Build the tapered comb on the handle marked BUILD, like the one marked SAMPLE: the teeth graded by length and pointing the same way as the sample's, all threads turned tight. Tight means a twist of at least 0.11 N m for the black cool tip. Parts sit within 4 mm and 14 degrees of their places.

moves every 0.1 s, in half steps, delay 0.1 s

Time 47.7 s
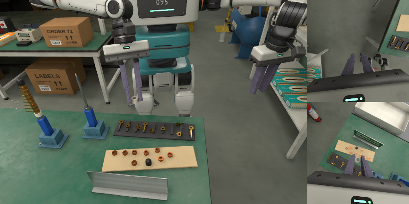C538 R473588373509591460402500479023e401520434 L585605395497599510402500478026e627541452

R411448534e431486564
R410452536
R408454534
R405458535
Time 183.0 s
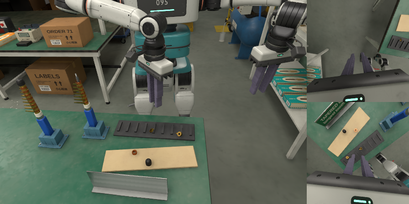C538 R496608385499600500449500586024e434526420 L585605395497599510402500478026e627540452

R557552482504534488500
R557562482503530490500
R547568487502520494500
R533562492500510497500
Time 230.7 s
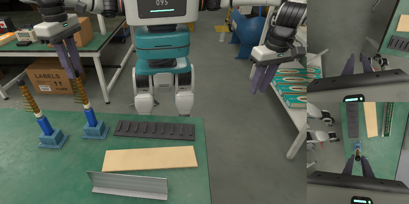C538 R428576391500600500489500401028e384521451 L585605395497599510402500478026e627541452

R500502500500398500500
R500500500500396500500e500504497
R500500500500396500500
R500500500500398500500
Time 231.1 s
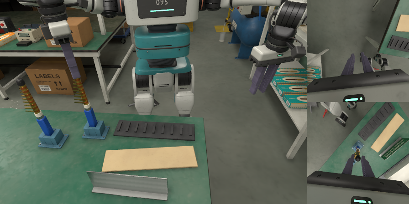C538 R428576391500600500562499422028e383523450 L585605395497599510402500478026e627540452

R500500500500398500500
R500500500500398500500e501502498
R500500500499398502500
R500500500499396502500
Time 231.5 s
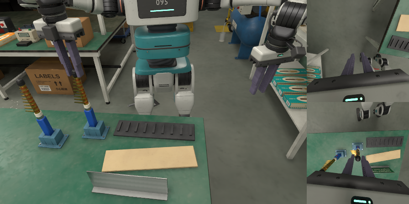C538 R428576391500600500599500488028e383524450 L585605395497599510402500478026e627541452

R500500500502420501500
R500500500502462501500
hold
hold
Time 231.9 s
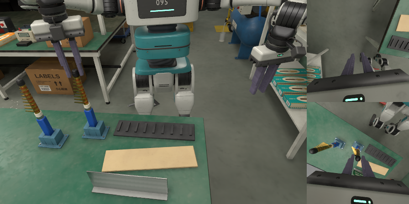C538 R428576391500600500597500525028e384525449 L585605395497599510402500478026e627540452

R500500500500500500486
hold
hold
hold
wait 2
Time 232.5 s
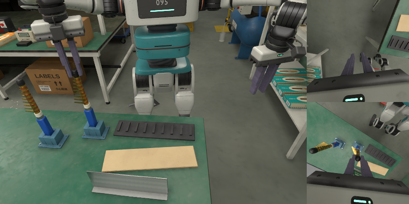C538 R428576391500600500597500525020e384525449 L585605395497599510402500478026e627540452

R500500500500524500500
R500500500500566500500e499492504
R500500500498596499500
R500500500500604500500
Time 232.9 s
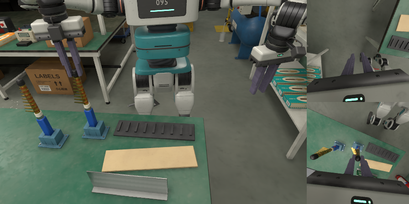C538 R428576391500600500600500492020e383524450 L585605395497599510402500478026e627540452

R500500500500604500500e500492503
R500500500500604500500
R500500500500604500500
R500500500500604500500e501490506
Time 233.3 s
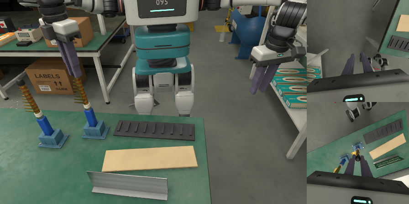C538 R428576391500600500564500423020e384523450 L585605395497599510402500478026e627540452

R500500500500604500500
R500500500500604500500
R500500500500604500500
R500500500500604500500e501488506
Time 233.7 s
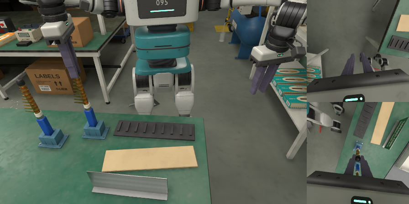C538 R428576391500600500490500400020e384521451 L585605395497599510402500478026e627541452

R500500500500604500500
R500500500500604500500
R500500500500604500500
R500500500500604500500e502486504
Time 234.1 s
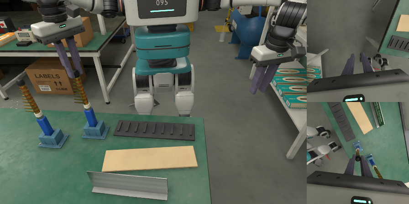C538 R428576391500600500422500437020e384519451 L585605395497599510402500478026e627541452

R500500500500604500500
R500500500500604500500
R500500500500604500500
R500500500500604500500e505486504
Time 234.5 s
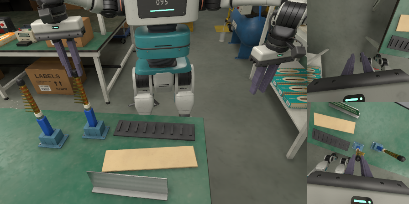C538 R428576391500600500401500511020e385517452 L585605395497599510402500478026e627540452

R500500500500604500500
R500500500500604500500
R500500500500604500500
R500500500500604500500e505484504
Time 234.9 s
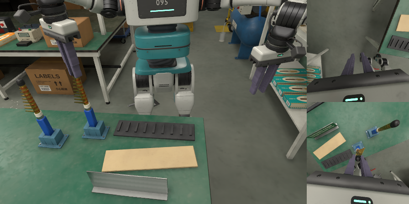C538 R428576391500600500438500579020e385514453 L585605395497599510402500478026e627541452

R500500500500604500500
R500500500500604500500
R500498500500604500500
R500498500500604500500e508484503
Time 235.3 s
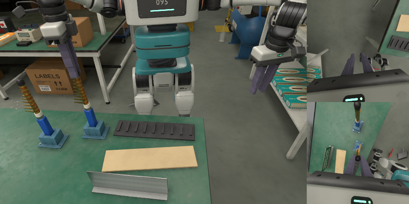C538 R428577391500600500513500599020e386512454 L585605395497599510402500478026e627540452

R500498500500580500500
R500498500500538500500
hold
hold
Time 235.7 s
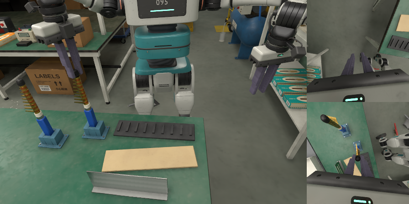C538 R428577391500600500556500583020e387510454 L585605395497599510402500478026e627540452

R500498500500500500510
R500498500500500500508
hold
hold
R500500500500492500500
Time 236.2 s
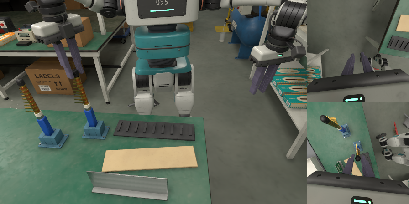C538 R428576391500600500556500583028e387510454 L585605395497599510402500478026e627540452

R500502500500456500500
R500502500500418500500
R500500500500400500500
R500500500500396500500e497508498
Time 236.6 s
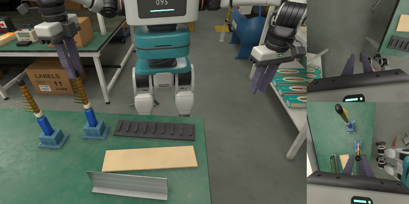C538 R428576391500600500507500600028e386512453 L585605395497599510402500478026e627540452

R500500500500396500500
R500500500500396500500
R499502502500396500500
R500500500500396500500
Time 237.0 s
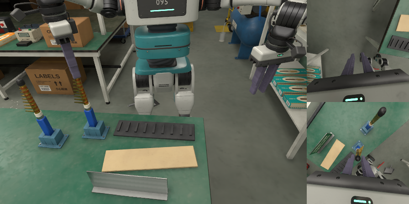C538 R428576391500600500434500575028e385515453 L585605395497599510402500478026e627540452

R500500500500396500500e500506497
R500500500500396500500
R500500500500396500500
R500500500500396500500
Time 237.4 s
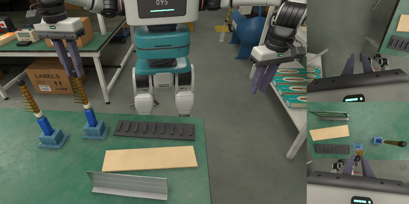C538 R428576391500600500400500505028e385517452 L585605395497599510402500478026e627540452

R500500500500396500500e498506499
R500500500500396500500
R500500500500396500500
R500500500500396500500
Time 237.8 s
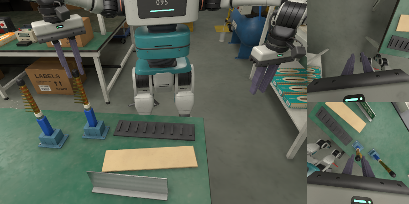C538 R428576391500600500426500432028e384519451 L585605395497599510402500478026e627540452

R500500500500396500500e498506499
R500500500500396500500
R500500500500396500500
R500500500500396500500
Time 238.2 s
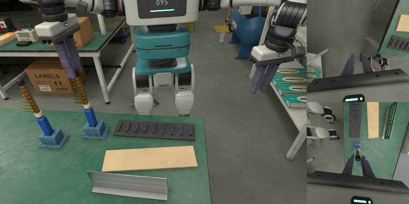C538 R428576391500600500497500400028e384521451 L585605395497599510402500478026e627540452

R500500500500396500500e500504497
R500500500500396500500
R500500500500396500500
R500502500502396501500
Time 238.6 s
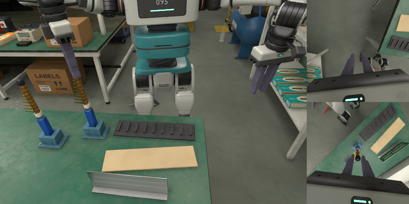C538 R428576391500600500569500428028e383523450 L585605395497599510402500478026e627540452

R500500500502396501500e502502497
R500498500500396500500
R500500500500396500500
R500502500500402500500
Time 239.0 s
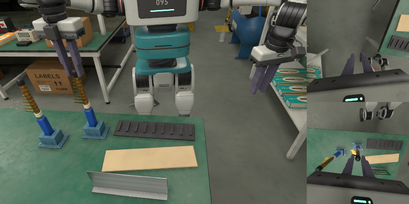C538 R428576391500600500600500499028e383525450 L585605395497599510402500478026e627540452

R500500500500440500500
R500500500500480500500
hold
R500500500500500500486
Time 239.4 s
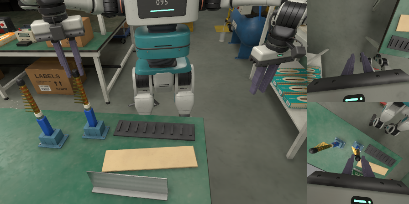C538 R428576391500600500597500526028e383526449 L585605395497599510402500478026e627540452

hold
hold
hold
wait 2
R500500500500508500500
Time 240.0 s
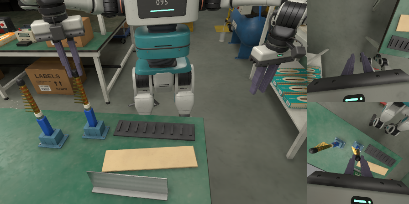C538 R428576391500600500597500526020e383526449 L585605395497599510402500478026e627540452

R500500500500544500500e500492503
R500500500500582500500
R500500500500600500500
R500500500500604500500e500492503
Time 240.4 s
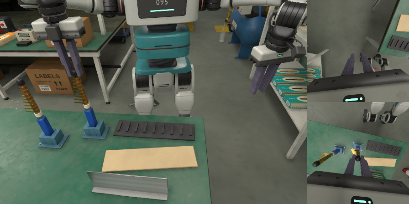C538 R428576391500600500596500474020e383524450 L585605395497599510402500478026e627540452

R500500500500604500500
R500500500500604500500
R500500500500604500500e502488504
R500500500500604500500
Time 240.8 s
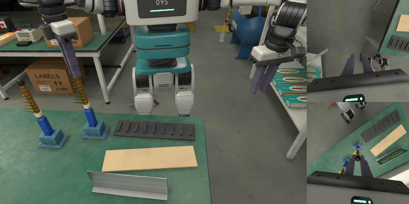C538 R428576391500600500549500413020e384522450 L585605395497599510402500478026e627540452

R500500500500604500500
R500500500500604500500
R500500500500604500500e502488504
R500500500500604500500
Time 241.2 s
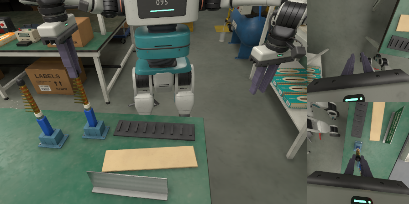C538 R428576391500600500472500404020e384520451 L585605395497599510402500478026e627540452

R500500500500604500500
R500500500500604500500
R500500500500604500500e502488504
R500500500500604500500
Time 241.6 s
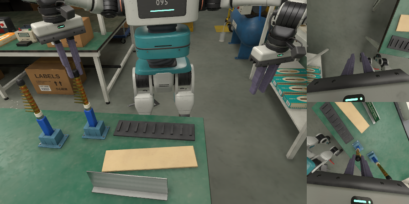C538 R428576391500600500412500452020e384518451 L585605395497599510402500478026e627540452

R500500500500604500500
R500500500500604500500
R500500500500604500500e504486505
R500500500500604500500
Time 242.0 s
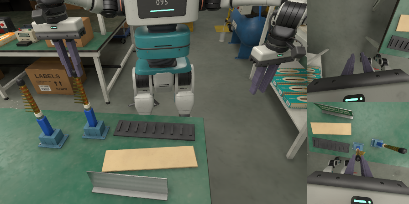C538 R428577391500600500404500529020e385516452 L585605395497599510402500478026e627541452

R500500500500604500500
R500498500500604500500
R500498500500604500500e504484505
R500498500500604500500
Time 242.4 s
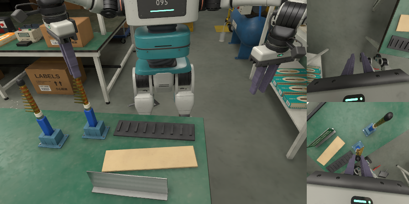C538 R428577391500600500454500589020e386514453 L585605395497599510402500478026e627540452

R500498500500604500500
R500498500500604500500
R500498500500606500500e506484505
R500498500500598500500
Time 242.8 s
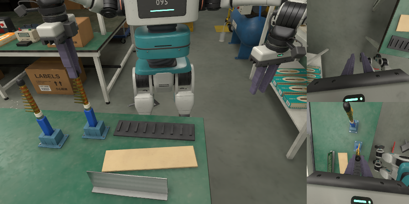C538 R428577391500600500531500595020e387511454 L585605395497599510402500478026e627540452

R500498500500560500500
R500498500500520500500
hold
hold
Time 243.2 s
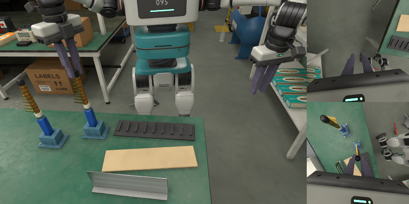C538 R428577391500600500555500583020e387510454 L585605395497599510402500478026e627540452

R500498500500500500510
R500498500500500500508
hold
hold
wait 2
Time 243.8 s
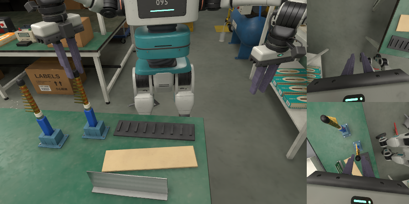C538 R428576391500600500555500583028e387510454 L585605395497599510402500478026e627540452

R500502500500476500500
R500502500500434500500
R500500500500406500500
R500500500500398500500e497508498
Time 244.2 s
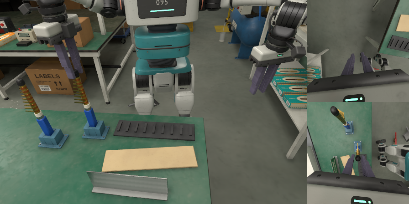C538 R428576391500600500516500599028e386512453 L585605395497599510402500478026e627540452

R500500500500396500500
R500500500500396500500
R500500500500396500500
R500500500500396500500
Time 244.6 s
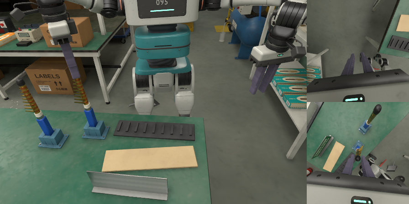C538 R428576391500600500441500581028e385515452 L585605395497599510402500478026e627540452

R500500500500396500500e497506500
R500500500500396500500
R500500500500396500500
R500500500500396500500
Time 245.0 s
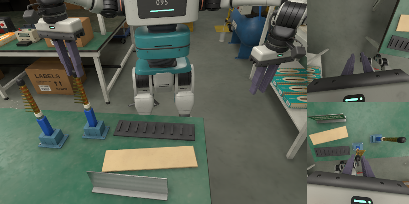C538 R428576391500600500401500514028e385517452 L585605395497599510402500478026e627541452

R500500500500396500500e496510499
R500500500500396500500
R500500500500396500500
R500500500500396500500e497506500
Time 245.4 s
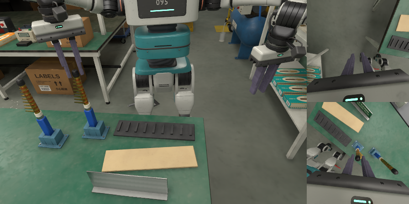C538 R428576391500600500420500439028e384519451 L585605395497599510402500478026e627540452

R500500500500396500500
R500500500500396500500
R500500500500396500500
R500500500501396498500e500506497
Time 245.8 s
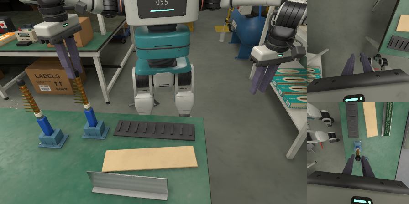C538 R428576391500600500488500401028e384521451 L585605395497599510402500478026e627540452

R500500500500396500500
R500500500500396500500
R500500500502396501500e502502497
R500500500500396500500
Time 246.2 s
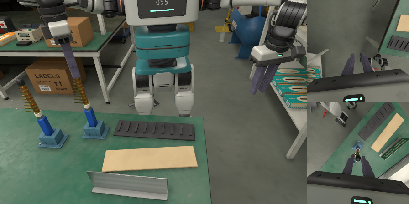C538 R428576391500600500562500422028e384523450 L585605395497599510402500478026e627541452

R501500498500396500500
R500500500500396500500
R500500500500396500500
R500500500500396500500e500500500
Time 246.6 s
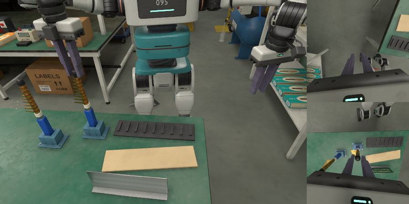C538 R428576391500600500599500489028e383525449 L585605395497599510402500478026e627541452

R500500500499420502500
R500500500499462502500
hold
hold
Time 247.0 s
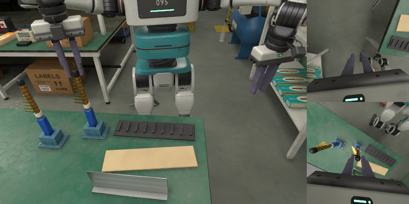C538 R428576391500600500597500526028e383525450 L585605395497599510402500478026e627541452

R500500500500502500486
hold
hold
hold
hold
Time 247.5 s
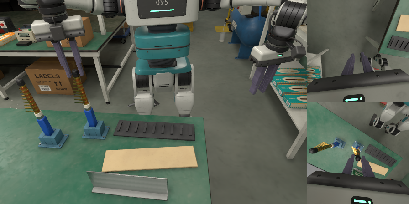C538 R428576391500600500597500525020e383525450 L585605395497599510402500478026e627541452

hold
R500500500500524500500
R500500500500566500500
R500500500500594500500
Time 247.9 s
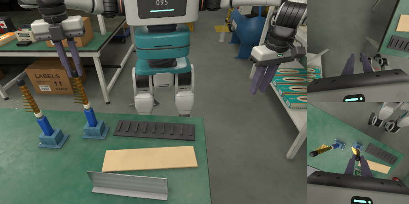C538 R428576391500600500600500502020e384524450 L585605395497599510402500478026e627541452

R500500500500602500500
R500500500500604500500e499492504
R500500500500604500500
R500500500500604500500
